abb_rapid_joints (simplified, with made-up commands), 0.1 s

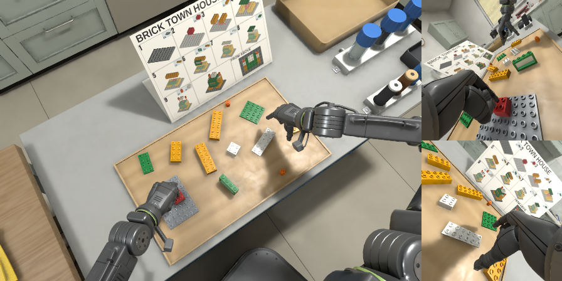R joints 110 97 -120 129 54 -57 51, 424 -384 924, 1 1 -100, 99 -13 1, 53, tips 13 -5 105, 13 84 105, 5 37 62, -9 34 55, -18 33 50. L joints 90 32 -110 98 111 -16 -22, 505 -37 905, 2 -32 -95, -33 89 -31, 0, tips 17 -37 68, 15 -40 105, 5 -37 62, -8 -34 55, -19 -32 50. Torso joints 695. Base. Camera 323 29 1733, 25 -28 -93, -73 -68 1
T_ROB_R: MoveAbsJ [110.1,96.7,-120.0,128.9,53.8,-56.5,50.6], v10, fine, tool0;
T_ROB_R: g_MoveTo 52.8;
T_ROB_R: Set_thumb [12.9,-5.1,104.7];
T_ROB_R: Set_index [12.6,84.0,105.5];
T_ROB_R: Set_middle [5.3,36.6,62.0];
T_ROB_R: Set_ring [-8.6,34.1,55.1];
T_ROB_R: Set_little [-18.1,32.6,49.6];
T_ROB_L: MoveAbsJ [89.6,32.0,-110.0,98.0,111.1,-16.4,-22.3], v10, fine, tool0;
T_ROB_L: g_MoveTo 0.0;
T_ROB_L: Set_thumb [17.3,-36.9,67.6];
T_ROB_L: Set_index [14.8,-40.1,104.6];
T_ROB_L: Set_middle [5.0,-36.6,62.3];
T_ROB_L: Set_ring [-8.0,-33.8,55.4];
T_ROB_L: Set_little [-19.0,-32.4,49.7];
Set_torso [694.5];
Set_base [0.0,0.0,0.0];

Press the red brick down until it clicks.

T_ROB_R: MoveAbsJ [112.0,102.0,-120.8,126.3,51.1,-60.7,54.5], v300, fine, tool0;
T_ROB_R: g_MoveTo 52.7;
T_ROB_R: Set_thumb [13.7,-4.9,104.8];
T_ROB_R: Set_index [12.5,83.9,105.6];
T_ROB_R: Set_middle [5.3,36.6,62.1];
T_ROB_R: Set_ring [-8.6,34.1,54.6];
T_ROB_R: Set_little [-17.8,32.8,48.9];
T_ROB_L: Set_thumb [17.3,-36.9,67.5];
T_ROB_L: Set_index [14.8,-40.0,104.7];
T_ROB_L: Set_middle [5.0,-36.6,62.2];
T_ROB_L: Set_ring [-8.0,-33.8,55.3];
T_ROB_L: Set_little [-19.0,-32.5,49.7];
Set_base [0.0,-0.1,0.0];
